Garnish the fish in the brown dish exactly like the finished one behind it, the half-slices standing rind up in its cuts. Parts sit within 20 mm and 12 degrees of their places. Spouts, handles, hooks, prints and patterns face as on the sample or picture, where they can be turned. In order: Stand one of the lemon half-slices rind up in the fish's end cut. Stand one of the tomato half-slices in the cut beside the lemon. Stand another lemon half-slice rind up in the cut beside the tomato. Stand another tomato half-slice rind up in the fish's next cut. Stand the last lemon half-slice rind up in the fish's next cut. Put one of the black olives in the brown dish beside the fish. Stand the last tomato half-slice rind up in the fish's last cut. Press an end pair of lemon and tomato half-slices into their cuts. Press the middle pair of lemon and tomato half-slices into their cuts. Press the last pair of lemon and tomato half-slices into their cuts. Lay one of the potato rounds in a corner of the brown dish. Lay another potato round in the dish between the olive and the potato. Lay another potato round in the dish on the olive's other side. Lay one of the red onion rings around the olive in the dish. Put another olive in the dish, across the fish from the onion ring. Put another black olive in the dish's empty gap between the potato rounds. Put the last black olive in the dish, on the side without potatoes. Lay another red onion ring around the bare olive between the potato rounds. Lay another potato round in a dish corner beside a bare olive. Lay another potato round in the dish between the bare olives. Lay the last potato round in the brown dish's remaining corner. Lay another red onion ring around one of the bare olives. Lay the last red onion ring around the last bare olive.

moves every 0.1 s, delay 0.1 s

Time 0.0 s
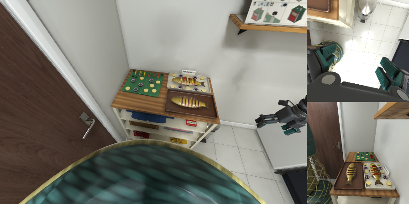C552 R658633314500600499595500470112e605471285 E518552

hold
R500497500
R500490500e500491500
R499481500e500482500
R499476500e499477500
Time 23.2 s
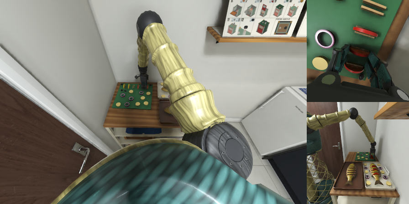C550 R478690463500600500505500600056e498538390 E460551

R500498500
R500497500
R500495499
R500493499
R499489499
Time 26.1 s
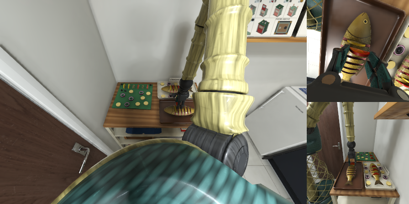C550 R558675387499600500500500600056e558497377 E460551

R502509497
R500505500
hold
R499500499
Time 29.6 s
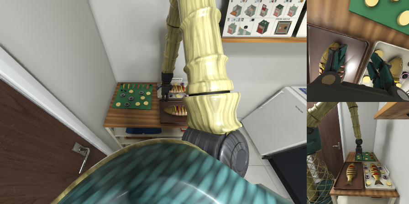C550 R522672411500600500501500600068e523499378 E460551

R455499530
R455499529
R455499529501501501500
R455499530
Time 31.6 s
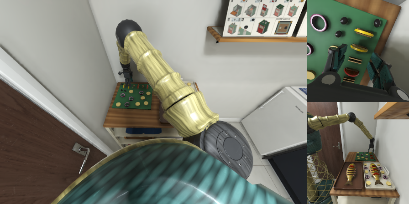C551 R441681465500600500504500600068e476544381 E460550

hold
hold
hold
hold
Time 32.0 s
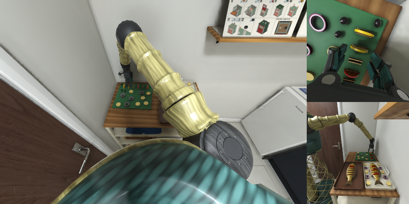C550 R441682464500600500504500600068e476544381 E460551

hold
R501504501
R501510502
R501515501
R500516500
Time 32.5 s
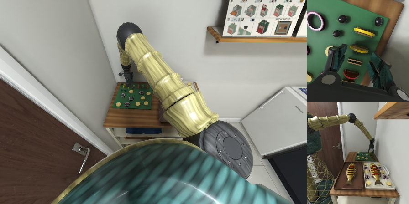C550 R441686465500600500504500600068e476547382 E460551

R500513500
R499507500
R500503499
hold
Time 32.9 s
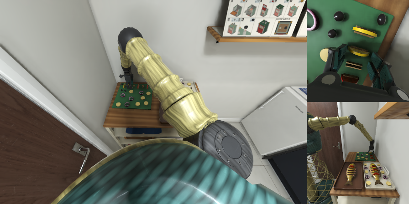C550 R441690465500600500504500600068e476551383 E460551

hold
hold
R500499500500500500487
hold
hold
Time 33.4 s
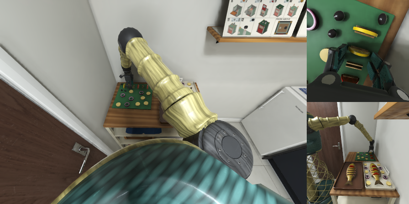C550 R441690465500600500504500600058e476550383 E460551

hold
R499500499
hold
hold
hold
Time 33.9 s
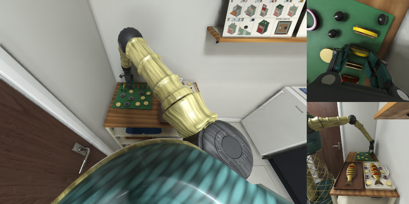C550 R441690465500600500504500600055e476550383 E460551

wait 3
R500499500
R500498500
R500495500
R500493499
R500488499
R501483499
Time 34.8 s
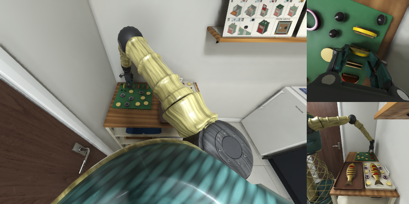C551 R441688465500600500504500600055e477548383 E460550

R506472496
R514465490
R526467482500499500500e511455491
R538476475
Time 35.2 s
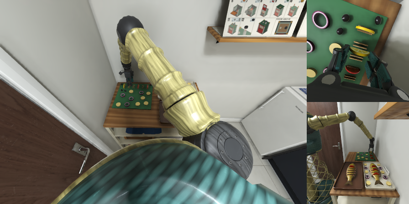C551 R444678463500600500504500600055e479538381 E460550

R543486472
R546493471
R547498471
R546500470
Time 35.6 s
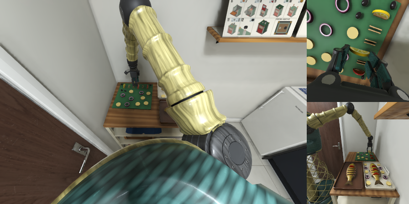C550 R464670450500600501503499600055e490517378 E460551

R546500469499499499500
R546500470e524480498
R546500471e525481498
R545500470e527482499
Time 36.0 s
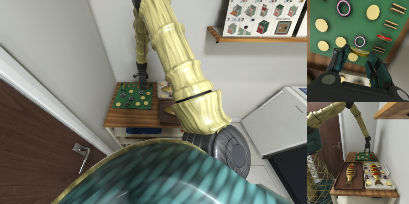C550 R484670438500600500502500600055e502508378 E460551

R546500470e529483499
R546500470500499500500e530485499
R546500471
R546499471
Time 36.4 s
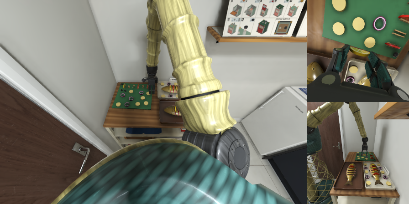C550 R504670425499600501502499600055e516501378 E460551

R545500471
R545500470
R546500470499499499500
R546500470
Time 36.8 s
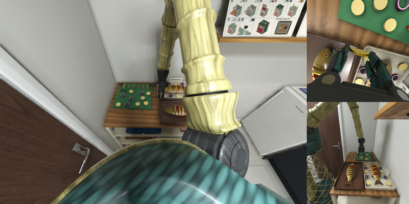C551 R524670412499600501501499600055e531497377 E460551

R546500470
R546500470
R546500470
R545501471500499499500
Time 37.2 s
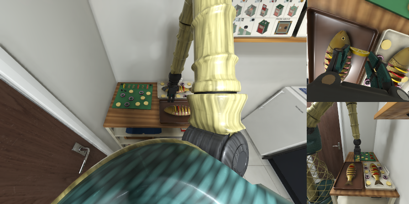C550 R544670400499600500501500600055e548494376 E460551

R544504472
R541507473
R531511479
R521514486
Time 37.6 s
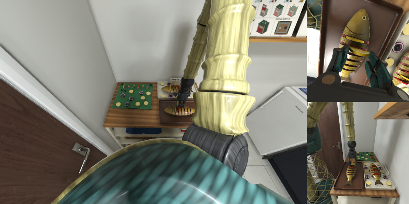C550 R562673388500600500500500600055e563496375 E460550

R510512493
R503508498
R499504500
R499502499
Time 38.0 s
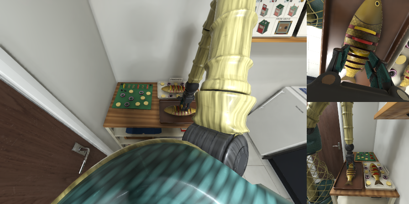C551 R566677385500600500500500600055e564500377 E460550

hold
R500500500
hold
hold
R499502500
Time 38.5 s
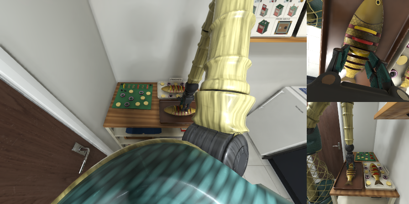C551 R566678385500600500500500600055e564500377 E460551

R499504501
R499507501
R500508500
R500507499
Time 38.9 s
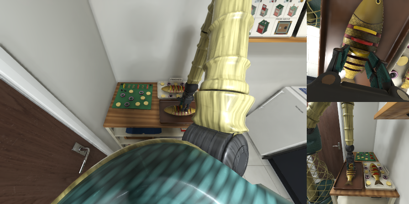C550 R566680386500600500500500600055e564503380 E460551

R500504499
hold
hold
hold
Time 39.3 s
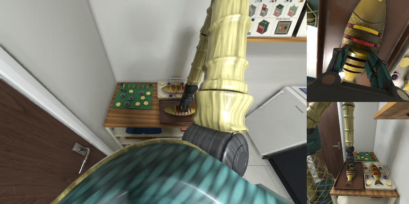C550 R566682386500600500500500600056e565504380 E460551

R499500500500499500512
hold
R500500499500500500500
hold
hold
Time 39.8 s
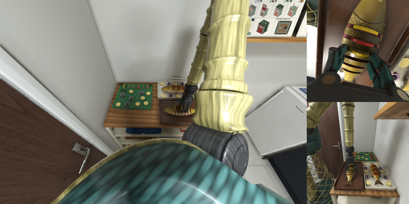C551 R566682386500600500499500600068e565504380 E460551

hold
R499493500
R496486502
R486481510
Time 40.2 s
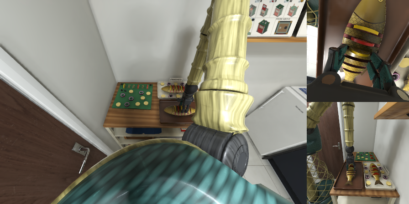C551 R566680386500600500499500600068e564501378 E460551

R474481519
R464485527
R459490531500501500500
R458494533e462499503
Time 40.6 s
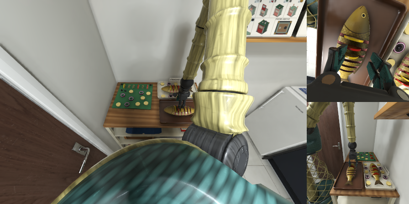C550 R554673395500600500499500600068e552496377 E460551

R457496532
R457497531
R457497532500501501500
R458498533
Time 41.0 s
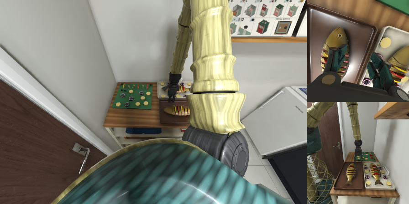C550 R536672409500600500500500600068e536498378 E460551

R458499533
R457499533501501500500
R457499532
R458499531e470513503
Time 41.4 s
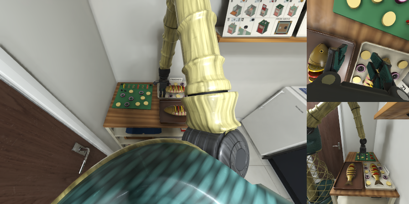C551 R520672422500600500502500600068e525501379 E460551

R458499532e471514503
R458500532500501501500e472516503
R458500532
R457501532
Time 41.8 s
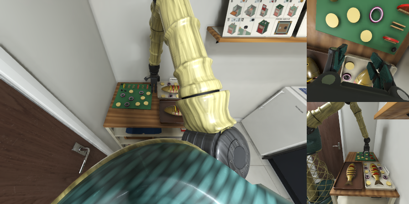C550 R499672438500600499503501600068e509509381 E460550

R458501532
R458503532501501500500
R459505533
R460509531
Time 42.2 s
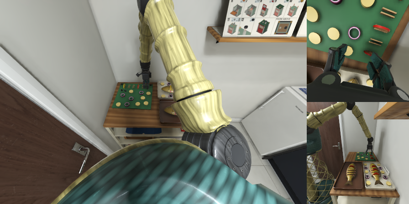C550 R481673452501600499504501600068e498520383 E460551

R463511528
R472514521e483529505
R482515514501501501500e489524505
R492512506e495515504
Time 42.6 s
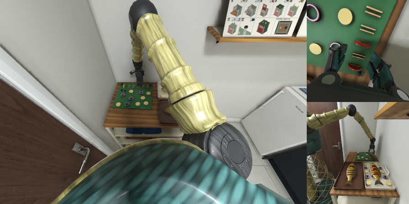C551 R467679462501600499504501600068e490533385 E460551

R498507502
R500504500
hold
hold
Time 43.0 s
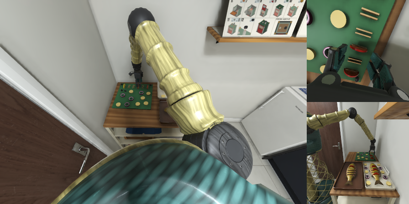C550 R465682464500600500505500600068e490535386 E460551

hold
R501505499
R502510500
R501515500
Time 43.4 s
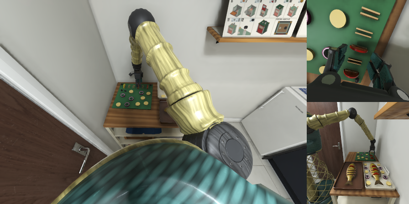C550 R466684464500600500505500600068e490537387 E460551

R500516500
R500513499
R500508499
R500503499
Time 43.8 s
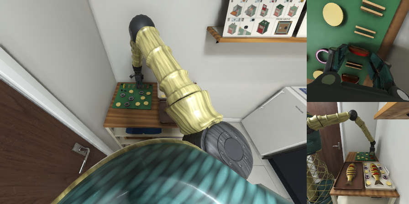C551 R466690464500600500505500600068e490541388 E460550

hold
hold
R500499500500501500488
hold
R500500499500500500500
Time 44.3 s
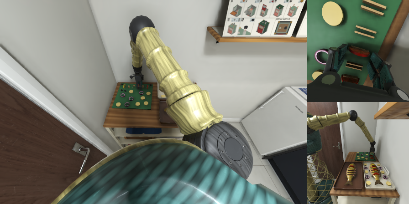C550 R466690464500600500505500600066e490541388 E460551

hold
hold
hold
R499499500
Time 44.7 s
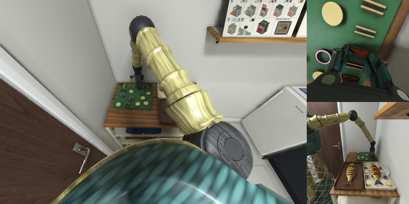C550 R466690464500600500505500600056e490541388 E460551

R499497500
R500495499
R500493499
R500489499
R501484498
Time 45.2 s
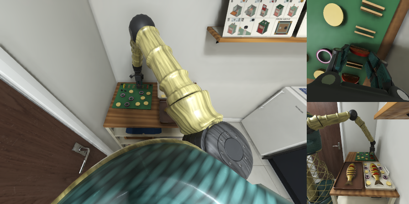C550 R466688464500600500505500600056e490539387 E460551

R508476494
R516468488
R528470479500499500500
R536476473e519461490
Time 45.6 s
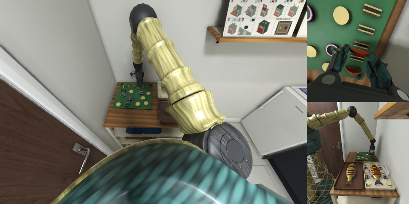C551 R471677460500600500505500600056e495525384 E460550

R540484470
R541489469
R542493468499499499500
R543495468
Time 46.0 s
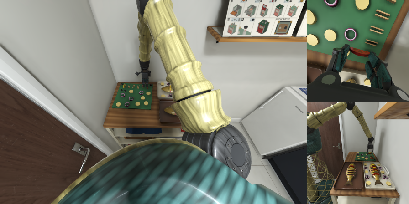C551 R488670447499600501504499600056e506511381 E460551

R543497468
R543498468
R543499469500499500500
R542500469
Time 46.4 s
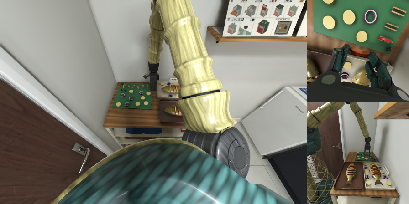C550 R507669434500600500503500600056e519503380 E460551

R543500468e525488496
R542500468499500499500e525489496
R542500468499499499500e529491497
R542500468
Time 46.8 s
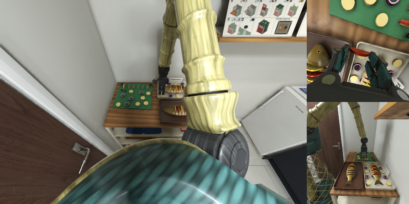C550 R525669420500600500502500600056e532498378 E460551

R543500468
R543500468
R543501468500499499500
R542502468
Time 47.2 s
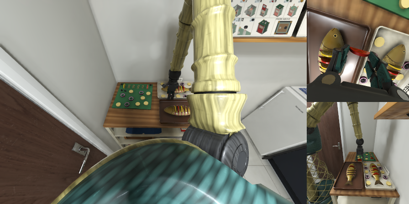C551 R544669407499600500501500600056e547495376 E460550

R542503469
R542505469
R541508470499499500500
R537510472
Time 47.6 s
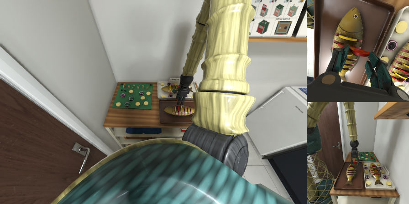C550 R562671393500600500501500600056e564495374 E460551

R527513479
R517514487500500499500
R507511494
R502508498
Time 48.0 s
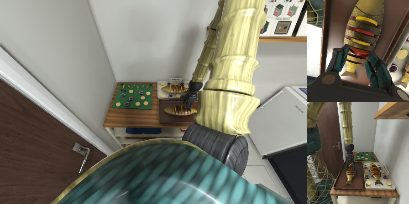C550 R573677386499600500500500600056e571499375 E460551

R500505499
hold
hold
hold
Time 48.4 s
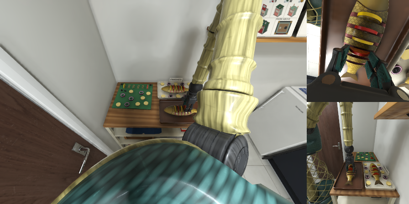C550 R573679386500600500500500600056e571501377 E460551

R498504500
R498508500
R499509500
R500507500
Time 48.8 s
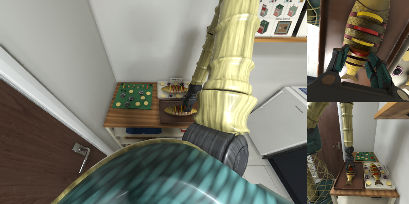C551 R573682386500600500500500600056e571504378 E460551

R500504500
hold
hold
R499499499500499500512
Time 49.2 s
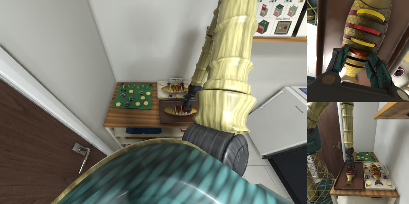C550 R573683386500600500500500600056e571505379 E460551

hold
hold
hold
R500500500
R500500500
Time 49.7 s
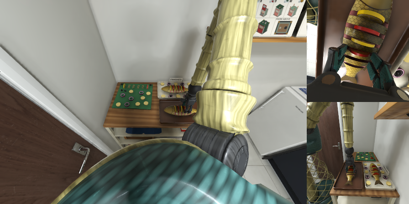C550 R573683386500600500499500600068e571504379 E460551

hold
hold
R500492499
R497485500
R486479506
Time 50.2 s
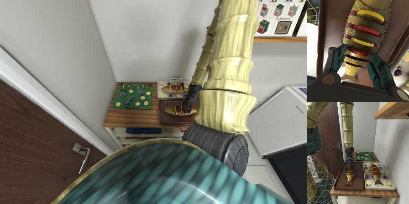C551 R573680386500600500499500600068e571502377 E460550

R474478513
R461483521500501500500
R454490525
R452496526
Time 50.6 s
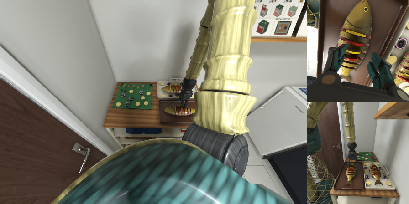C550 R558673394500600500500500600068e557496376 E460551

R452498527
R452499526500501500500e457504505
R452499526e458504504
R451499526e461505503
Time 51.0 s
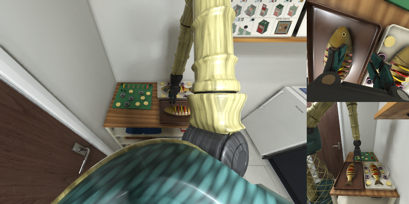C550 R537672405501600499501500600068e538497378 E460551

R452499527e464506502
R453499527e465507501
R452499526501501501500e466508500
R451499526e467509500
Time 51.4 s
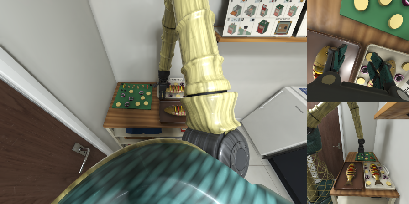C551 R516672417501600500502500600068e521500378 E460550

R452499526e468511500
R452499526e468512500
R452499526500501501500e469513499
R452499526
